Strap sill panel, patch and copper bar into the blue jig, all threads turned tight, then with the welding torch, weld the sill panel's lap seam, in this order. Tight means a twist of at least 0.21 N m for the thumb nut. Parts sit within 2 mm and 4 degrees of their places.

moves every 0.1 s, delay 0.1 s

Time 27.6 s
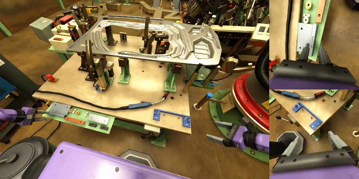C553 R604646292458576549576500565094e623574187 L353669324522590538479542412033e369572241 E514553

L509529518494495509500
L506527514
L504522509
L502515505
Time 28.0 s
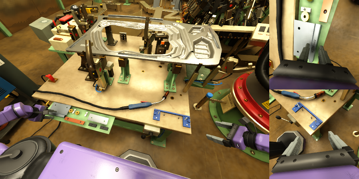C553 R604646292458576549576500565094e623574187 L355677329512594533480534408033e368572248 E514553

L501508502
hold
hold
hold
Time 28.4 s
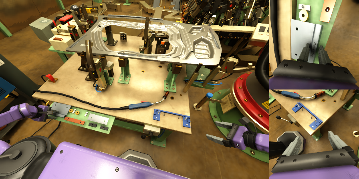C553 R604646292458576549576500565094e623574187 L356681330511594532480534408033e367573252 E514553

L500500500500500500485
hold
hold
hold
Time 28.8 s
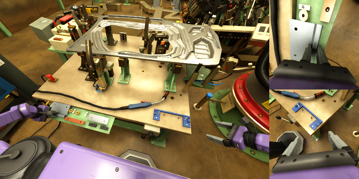C553 R604646292458576549576500565094e623574187 L356680330511594532480534408022e367573251 E514553

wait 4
L497501499
L494501497500501500500
L491501496
L490501495500502500500
L490501495e500500501
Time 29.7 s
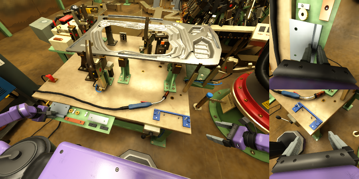C553 R604646292458576549576500565094e623574187 L354680329511594533480534408022e367574251 E514553

L490501496
L493501497500501500500
L494501498
hold
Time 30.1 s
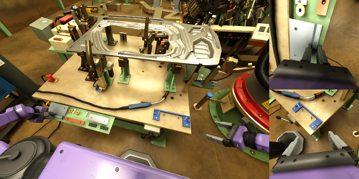C553 R604647292458576549576500565094e623574187 L352681328512594532478534409021e367574251 E514553

hold
hold
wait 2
L500501501500500500503
hold
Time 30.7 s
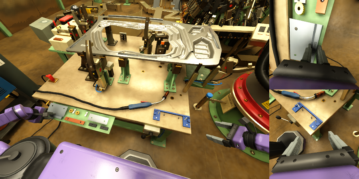C553 R604647292458576549576500565094e623574187 L351681328512594532478534409021e367574251 E514553

L500501501500500500505
hold
L500500500500500500503
hold
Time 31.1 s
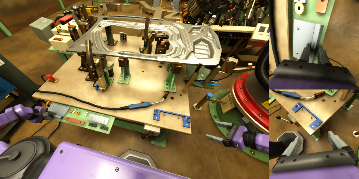C553 R604647292458576549576500565094e623574187 L351681328512594532478534409032e368574251 E514553

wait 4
L500500500500500500496
L500500500500501500493
hold
L500501500
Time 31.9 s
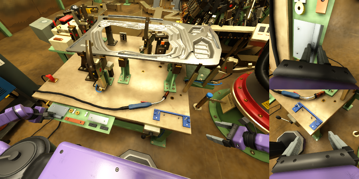C553 R604647292458576549576500565094e623574187 L351681328512594532478534409025e367574251 E514553

hold
hold
hold
L500500500500500500475
hold
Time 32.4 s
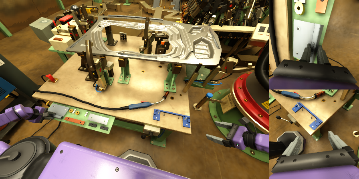C553 R604647292458576549576500565094e623574187 L351681328512594532477534409024e367574251 E514553

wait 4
L500499500
L500498500
L500497500
hold
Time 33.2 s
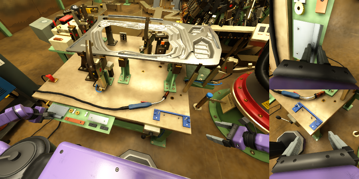C553 R604647292458576549576500565094e623574187 L351681328512594532477534409023e368574251 E514553

L500497500
hold
hold
hold
L500487500
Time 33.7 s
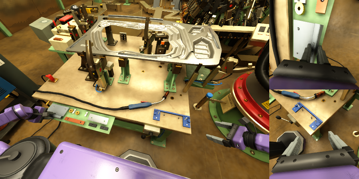C553 R604647292458576549576500565094e623574187 L351680328512594532477534409023e368574251 E514553

L503476500
L516469501
L532468502
L549471503e503479488
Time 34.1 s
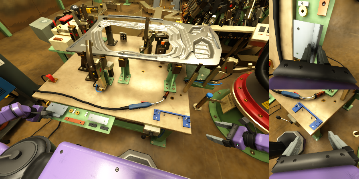C553 R604647292458576549576500565094e623574187 L354674328512594532477534409023e368570246 E514553

L559475504500500500500
L567480504
L571484505
L573489505
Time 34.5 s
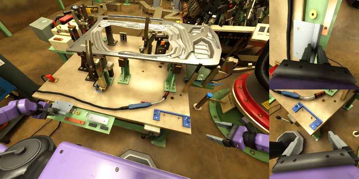C553 R604647292458576549576500565094e623574187 L372666329511594532477534409023e369564244 E514553

L575493505
L576496505500500499500
L577497504e498506524
L577497504
